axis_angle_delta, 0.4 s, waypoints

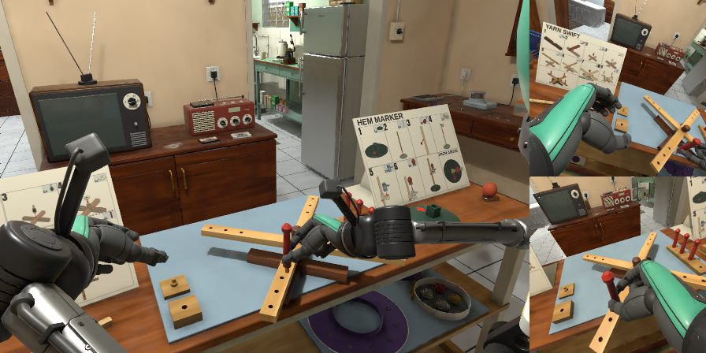R 395 14 159, 60 40 -69, 56 -83 1, 3, tips 15 34 124, 16 59 125, 7 45 63, -10 43 55, -22 42 50. L 443 263 284, 7 -79 -62, -100 -9 0, 48, tips 15 -15 124, 21 -78 125, 4 -78 125, -12 -79 122, -27 -81 109. Base. Camera 62 443 552, 61 -68 -40, -75 -66 -2

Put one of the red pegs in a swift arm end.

right position: 0.3 2.4 -1.6; rotation: -0.63 -0.07 0.78 0.7; gripper: 0.0; thumb: 0.1 1.2 -0.3; index: 0.2 -1.1 -0.4; middle: 0.0 0.0 0.0; ring: 0.0 0.0 0.0; little: 0.0 0.0 0.0
left position: 0.0 0.0 0.0; gripper: 4.8; thumb: 0.0 0.0 0.0; index: 0.0 0.0 0.0; middle: 0.0 0.0 0.0; ring: 0.0 0.0 0.0
base: 0.0 0.0 0.0
